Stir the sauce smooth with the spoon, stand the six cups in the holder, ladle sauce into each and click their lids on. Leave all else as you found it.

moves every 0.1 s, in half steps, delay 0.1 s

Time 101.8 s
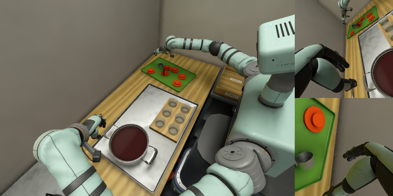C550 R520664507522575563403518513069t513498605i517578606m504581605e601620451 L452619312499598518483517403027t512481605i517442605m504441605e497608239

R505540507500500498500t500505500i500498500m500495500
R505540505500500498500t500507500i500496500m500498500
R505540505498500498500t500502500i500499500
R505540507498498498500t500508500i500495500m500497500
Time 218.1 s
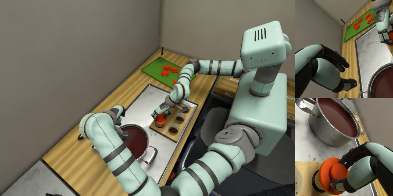C550 R511671358500600500403500476033t513514604i518561605m503561605e565638431 L466630331499598518483517403027t512481605i517442605m504441605e509622258

Rt501514498i499492499m501495499
Rt501515497i500491498
Rt501516497i500490498
Rt500515497
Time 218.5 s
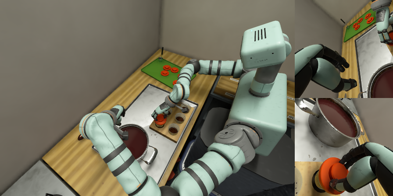C550 R511671358500600500403500476033t513515604i518561605m503561605e565638431 L466630331499598518483517403027t512481605i517442605m504441605e509622258

Rt500514497i499491498
hold
R504498501t501513498i499492498
R504504501
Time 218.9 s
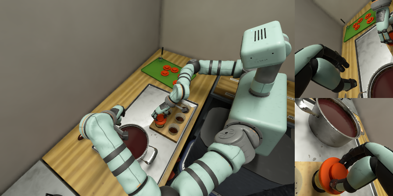C550 R511671358500600500403500476033t513515604i518561605m503561605e565638431 L466630331499598518483517403027t512481605i517442605m504441605e509622258

R504510501t501514498i499491498
R502516500t501515497
R502518500t501516497m500494498
R504516501
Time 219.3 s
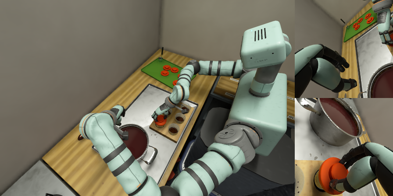C550 R511674358500600500403500476033t513514604i518561605m503561605e566640431 L466630331499598518483517403027t512481605i517442605m504441605e509622258

R504508501t500509499i500495499m500497499
Rt500501500i500499500m501500500
R502494500t500499500i500501500m500501500
Rt500499500i500502500m500502500
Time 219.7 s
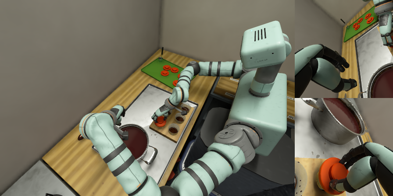C550 R511676358500600500403500476035t513513605i518562605m503561605e566641431 L466630331499598518483517403027t512481605i517442605m504441605e509622258

Rt500498500i500502500m500502500
Rt500498500i500503500m500503500
Rt500493500i500508500m500509500
Rt500493500i500510500m500510500
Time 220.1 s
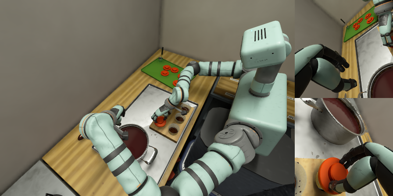C550 R511676358500600500403500476043t513510605i518566605m503566606e566641431 L466630331499598518483517403027t512481605i517442605m504441605e509622258

hold
hold
R504484501
R505470507
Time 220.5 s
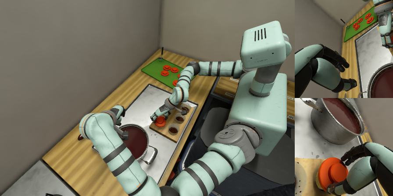C550 R511675358500600500403500476056t512505605i518573605m503573605e566640431 L466630331499598518483517403027t512481605i517442605m504441605e509622258

R509464532500498500500
R514466561500496500500
R520478585500496500500
R522492599500496500500
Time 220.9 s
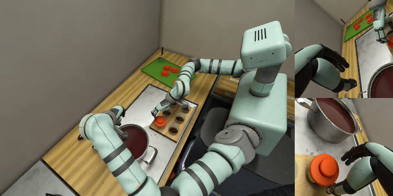C550 R513669367500600500403500474056t513505605i518574605m503573605e571638442 L466630331499598518483517403027t512481605i517442605m504441605e509622258

R521498603500496500500
R521498603500496498500
R523498603500494498500e569512562
R523500603502494500500
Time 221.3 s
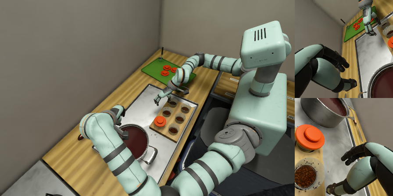C550 R518669390500600500404500471056t513505605i518574605m503573605e586640458 L466630331499598518483517403027t512481605i517442605m504441605e509622258

R523500603502496500500
R521498603500496500500
R521498603500496500500
R521498603500496498500
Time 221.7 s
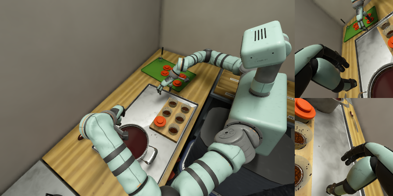C550 R523669416499600500406499467056t513505605i518574605m503573605e603640468 L466630331499598518483517403027t512481605i517442605m504441605e509622258

R521498603500494498500
R523498603
R523500603502496500500
R521500603e545504510
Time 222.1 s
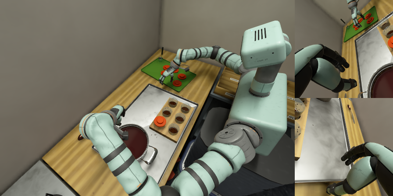C550 R527669436500600500407500464056t513505605i518574605m503573605e617638473 L466630331499598518483517403027t512481605i517442605m504441605e509622258

R517502602
R515506602500504500500
R513510604500508500500
R511512603502508500500
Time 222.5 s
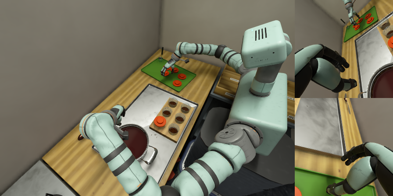C550 R531670459500600499406500465056t513505605i518574605m503573605e624638475 L466630331499598518483517403027t512481605i517442605m504441605e509622258

R511512601502510500500
R509510601502510500500
R509512601502510500500
R509514601502510500500
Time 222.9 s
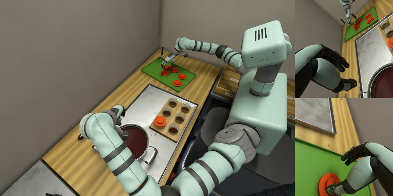C550 R533674482500600499404499471056t513505605i518574605m503573605e625639474 L466630331499598518483517403027t512481605i517442605m504441605e509622258

R509516593502510498500
R507518580502508498500
R506520552502506500500
R504520523
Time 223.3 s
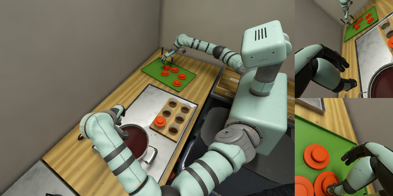C550 R535678502500600499403500477056t513505605i518574605m503573605e620640473 L466630331499598518483517403027t512481605i517442605m504441605e509622258

R503510507
hold
hold
hold
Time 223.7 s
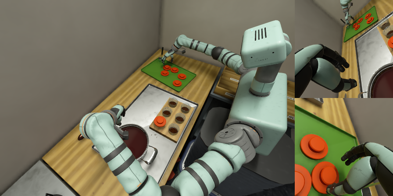C550 R535681504500600500402500478056t513505605i518574605m503573605e619641473 L466630331499598518483517403027t512481605i517442605m504441605e509622258

hold
R500496498
R499496496
hold
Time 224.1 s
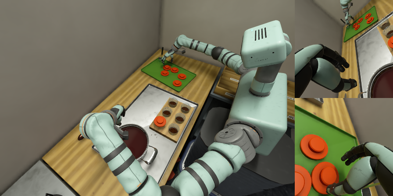C550 R535681503500600500402500478056t513505605i518574605m503573605e619641473 L466630331499598518483517403027t512481605i517442605m504441605e509622258

hold
hold
R504506499
R504518499
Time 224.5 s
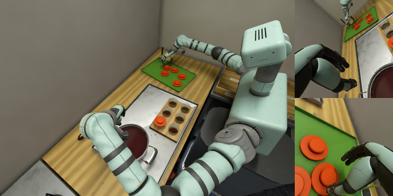C550 R534681503500600500402500478056t513505605i518574605m503573605e619641473 L466630331499598518483517403027t512481605i517442605m504441605e509622258

R504528499
R504534499t500502500i500497500m500497500
R504530499t500508500i500492500m500492500
R504522499t500511500i500488500m500488500
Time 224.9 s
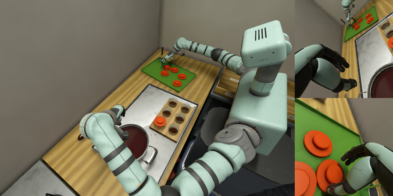C550 R535688503500600500402500478054t513505605i518572605m503572605e619645472 L466630331499598518483517403027t512481605i517442605m504441605e509622258

R502510498t500511500i500490500m500495500
Rt500504500i500495500m500495500
Rt500503500i500499500m500497500
Rt501505499i500495499m500497499
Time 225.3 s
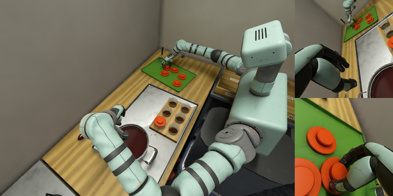C550 R535690503500600500402500478036t512514605i518563606m503564606e619646472 L466630331499598518483517403027t512481605i517442605m504441605e509622258

Rt501513497i500490498m500495498
Rt502520495i499486497m500493498
Ri499487497
R504496501t501520495i499486496m501492498
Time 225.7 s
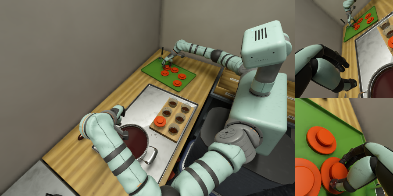C550 R535690503500600500402500478033t513516604i518561605m503562605e619646472 L466630331499598518483517403027t512481605i517442605m504441605e509622258

R502484500
R500466498
R500442488
R499428471500498500500
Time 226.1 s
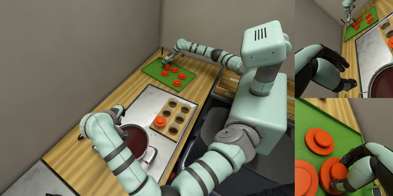C550 R535685503500600500402500478033t512516604i518561605m503561605e620643473 L466630331499598518483517403027t512481605i517442605m504441605e509622258

R496442439500494500500t502518496i500488498m500494499
R493466410498492500500
R493480397498490500500t501517497i499489498
R493482395498490500500t501516497
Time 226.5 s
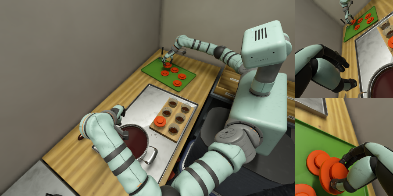C550 R533675488500600500403500474033t513516604i519561605m503561605e625640474 L466630331499598518483517403027t512481605i517442605m504441605e509622258

R493484393498490500500t501514498i499490498m500495499
R493484393498490500500t501512498i500492498m500496499
R493482393498490500500t501511498
R493484393498490502500i499493499
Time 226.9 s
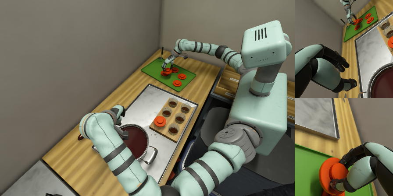C550 R531672465501600500406501467033t512515605i518561605m503561605e624639474 L466630331499598518483517403027t512481605i517442605m504441605e509622258

R495486394500490502500t501510498m501497499
R498490392500490500500t501512498m501496499
R500492392498490500500t501513498i500492498
R502494393498490500500i500491498
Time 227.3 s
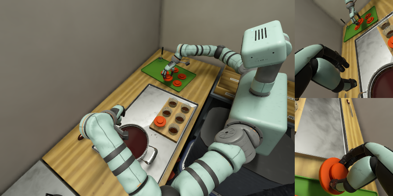C550 R530670441500600501408501460034t513515604i518561606m503561605e618639473 L466630331499598518483517403027t512481605i517442605m504441605e509622258

R503496395498492500500
R503496395498492500500t501514498
R503496395498492500500
R504496393500492502500
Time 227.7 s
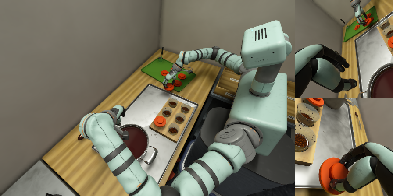C550 R530669414501600500411501454033t513515605i518561605m504561605e607640470 L466630331499598518483517403027t512481605i517442605m504441605e509622258

R503496395500492502500t501512498i499492498
R503496395498490500500
R503496395498490500500t501511498i499493498
R503494395500492500500
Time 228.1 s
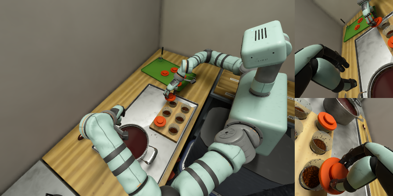C550 R530669394500600500414501449033t513515605i518561605m504561605e592641461 L466630331499598518483517403027t512481605i517442605m504441605e509622258

R505494395500492502500t501512498
R505496395498492502500t501514497i500491498
R503496395498492500500t502516497i499490498m500495499e437506431
R503494397500492500500t502517497e442504425
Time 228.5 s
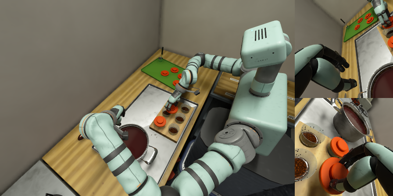C550 R530669367501600500418501443033t513515604i518561605m504561605e576640448 L466630331499598518483517403027t512481605i517442605m504441605e509622258

R504496403500492502500i499489498
R504496416498494502500t501516497
R506496440498496500500
R504496466t501513497i500491498
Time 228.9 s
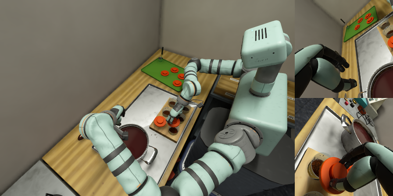C550 R530669350501600501420501439033t513516605i518561605m503562606e567639433 L466630331499598518483517403027t512481605i517442605m504441605e509622258

R502496486498498502500t500511498i500492498m500496499
Rt500510498
Ri499493499
Rt501512498i499492499
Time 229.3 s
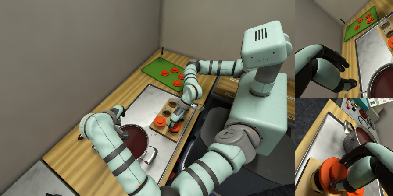C550 R530669347500600500421500438033t513515604i518561605m503561605e566639432 L466630331499598518483517403027t512481605i517442605m504441605e509622258

Rt501514497i499491498m501495498
hold
R504498503
Rt501515497m500496499
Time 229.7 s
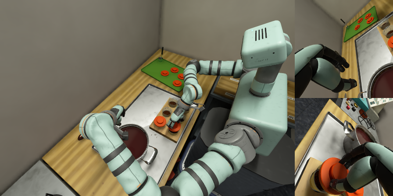C550 R530669347500600500421500438033t513515604i518560605m504561605e567640432 L466630331499598518483517403027t512481605i517442605m504441605e509622258

Rt501517497i500490498m500495499
Rt501519496i500489497
hold
Rt501517497
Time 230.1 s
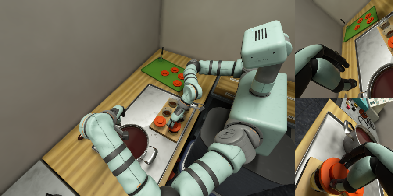C550 R530669347500600500421500438033t512515604i518560605m503561605e567640432 L466630331499598518483517403027t512481605i517442605m504441605e509622258

R504504501
R506514499
R507520497t502515497i499490498
R504522499i499491498
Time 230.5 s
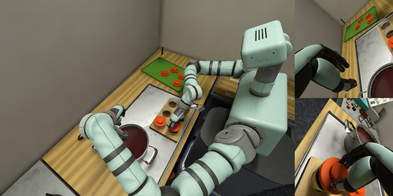C550 R530671347500600500421500438033t512515604i518560605m503561605e567642432 L466630331499598518483517403027t512481605i517442605m504441605e509622258

R504522501t502514497
R502522500m500495499
R502520500
R504520501
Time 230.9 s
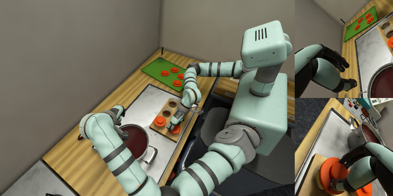C550 R530676347500600499421500438033t513515604i518560605m503561605e568645432 L466630331499598518483517403027t512481605i517442605m504441605e509622258

R502522502t501519496i499488497m501494498
R502522502t502521495i499487497
R502516502
R502508502
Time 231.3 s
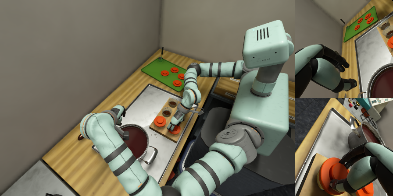C550 R531676347500600499421499438033t512515604i518560605m503561605e568645432 L466630331499598518483517403027t512481605i517442605m504441605e509622258

R502494502m500493499
R502476502
R504464501
R506468501t501519496m501494498
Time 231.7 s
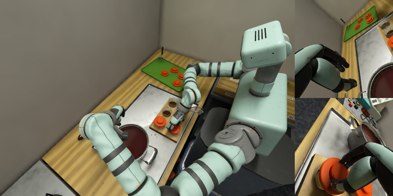C550 R530674347500600500421500439033t513515604i518560605m503561605e567642432 L466630331499598518483517403027t512481605i517442605m504441605e509622258

R504480501t501517497i500489498
R502490500t501516497i500490498m501495498
Rt501515498i500491498
Rt501513498i499492498m500496499
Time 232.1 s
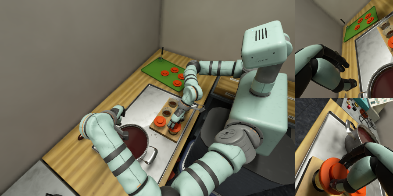C550 R530671347500600500421500438033t512515604i518560605m504561605e567640432 L466630331499598518483517403027t512481605i517442605m504441605e509622258

Rt501512498i499493498
hold
Rt501513498
Rt501515497i499491498
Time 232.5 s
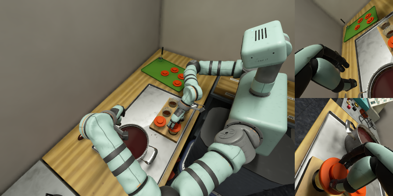C550 R530671347500600500421500438033t513514604i518560605m503561605e567640432 L466630331499598518483517403027t512481605i517442605m504441605e509622258

Rt501517497i499489498m500494499
hold
Rm501494498
Rt501516497i500490498
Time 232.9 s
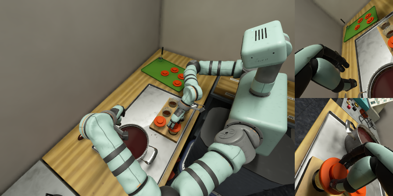C550 R530671347500600500421500438033t513515604i518560605m503561605e567640432 L466630331499598518483517403027t512481605i517442605m504441605e509622258

Rt501514497i500491498m501495498
Rt501513498i500492498m500496499
Rt501512498
hold
